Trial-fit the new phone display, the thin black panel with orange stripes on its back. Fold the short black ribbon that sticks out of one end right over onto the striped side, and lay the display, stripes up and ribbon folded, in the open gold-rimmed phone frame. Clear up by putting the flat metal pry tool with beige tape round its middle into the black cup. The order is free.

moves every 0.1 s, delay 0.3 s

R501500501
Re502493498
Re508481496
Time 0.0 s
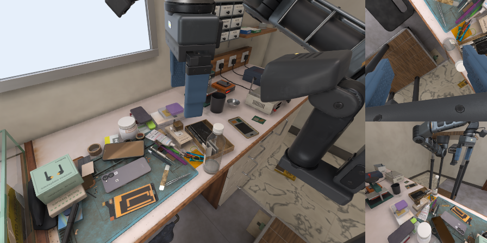C538 R500538316498600502476498597094e555502384

Re511474494
Re512473493
Re510478493
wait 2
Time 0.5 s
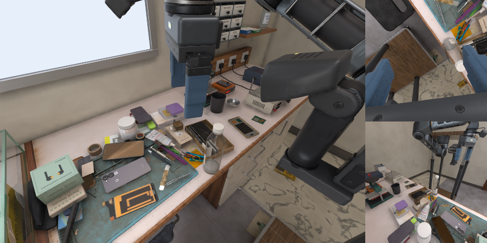C538 R500538316498600502476498597094e559495383

R500499501
hold
hold
R496511501499499501500e489518504
R489523501499498503500e484530507
R483535501498498505500e485532507
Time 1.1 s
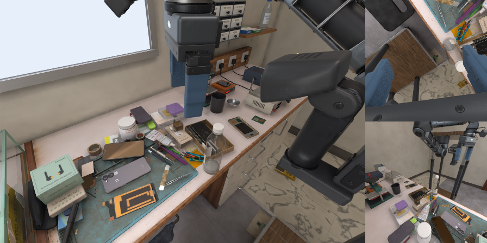C538 R500538316498600502476498597094e562489381

R480542500498498505497
R479545500498497506500
R478546500498497506496
R478545501497497506500
R478545501497497506500
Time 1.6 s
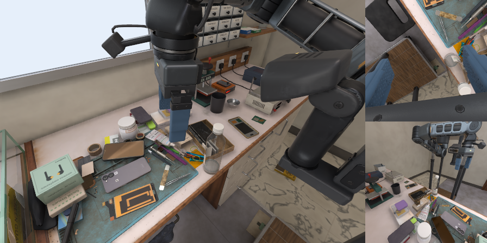C538 R492555316492600499473499596094e556502385

R479545501498497506500
R479546500498497506500
R478546500497497507500
R477545501497497507497
R477544501498497506497
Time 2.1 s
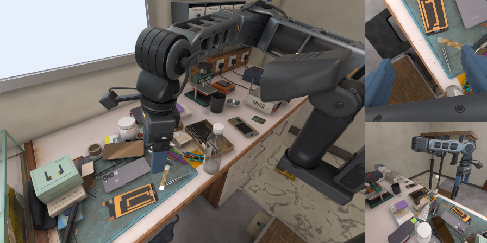C538 R480580315482598494467500595090e551518387

R477544500498497506500
R477544501498498506500
R478541501498498506497
R481532501498498505497
R486522501499498504500
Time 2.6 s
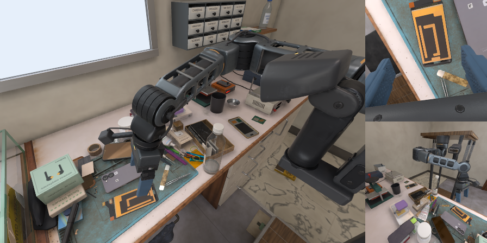C538 R469602315473596489463500593090e547536386

R493511502
hold
R500499501
hold
hold
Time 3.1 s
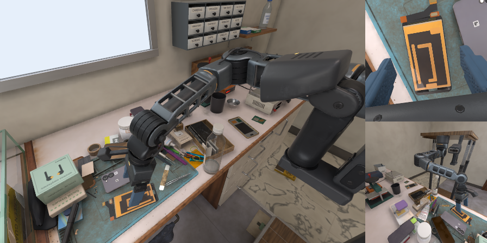C538 R461618315467593486459500591087e545547384

hold
hold
hold
R501498501
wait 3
R499510500499500500497
R497521499499500500495
R496527498
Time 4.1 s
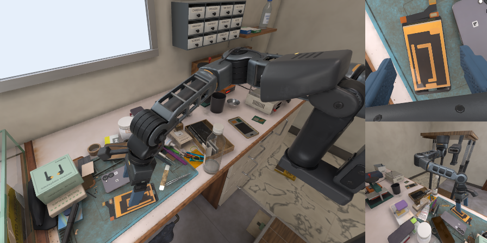C538 R461618315467593486459500591087e545547384

R497527499
R499521500
R501514500
R501507501
hold
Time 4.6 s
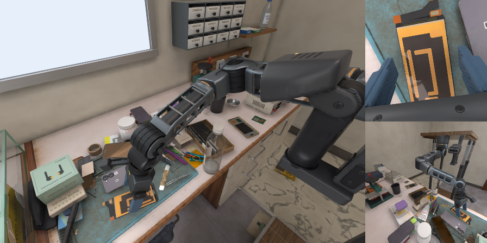C538 R459629315467593485459501591082e544554382

hold
R500499500500500500495
hold
hold
R501499501
hold
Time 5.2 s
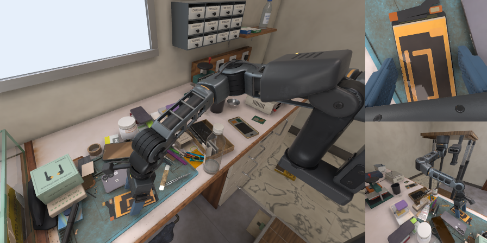C538 R459632315467593485459500591082e544556381

R501499501500500501495
hold
R501500501500500500495
hold
R500500500500500500495
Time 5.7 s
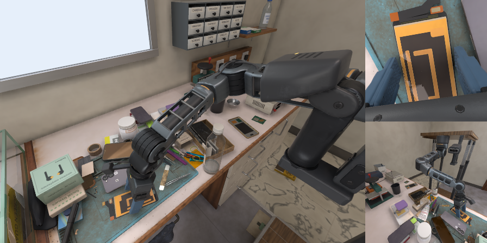C538 R459632315466593485459500591072e544556382

R500500500
hold
R500500500500500500495
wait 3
R501488502500501500500
R502475504500502500500
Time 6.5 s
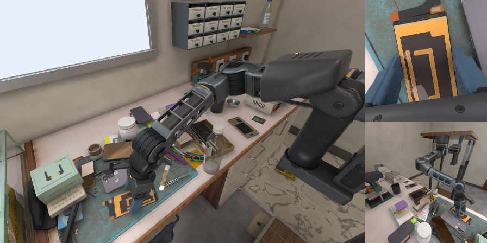C538 R459632315467593485459500591068e544556381

R504464514500507500500
R507459523500512500500
R511458530500515500500
R515460534500516500500
R519464537500517500500
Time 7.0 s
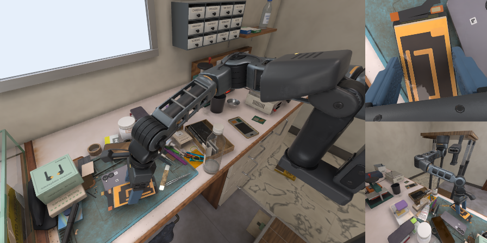C538 R460621318466593488466500594068e546551384

R522468538500517500500
R526472539499516500500
R529476540499516500500
R532480541500516500500
R534484541500516499500
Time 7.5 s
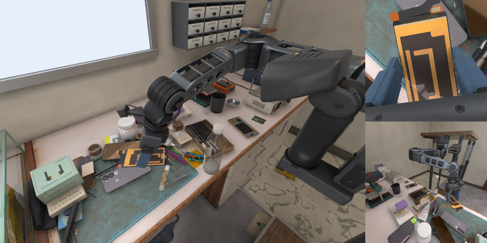C538 R470601337463593499497500600068e558538394

R536488541500517499500
R537492540500517500500
R539496539500516500500
R539498538500516500500
R541501538500516499500
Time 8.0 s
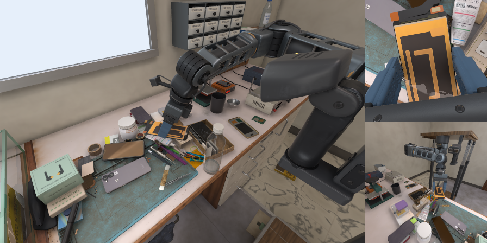C538 R488592359465593510527500596068e580531404

R542504537500516499500
R542508536500517500500
R543511534500517500500
R543513532500516500500
R543515531500516499500
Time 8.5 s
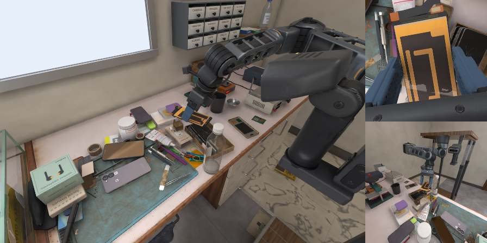C538 R510593379469593520555500584068e605530409

R543519529500517499500
R543522526500517500500
R543525523500516500500
R541526520500515500500
R532523516500513500500e524512492
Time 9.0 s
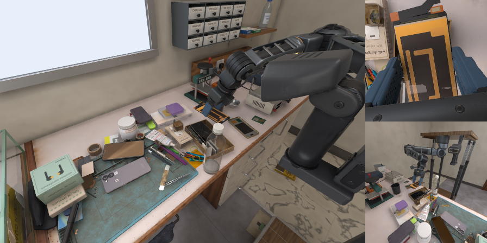C538 R533601395477593528578500562068e628535408

R522517510500509500500e516506495
R512509505e506504497
R505503502500501499500e502501500
hold
hold
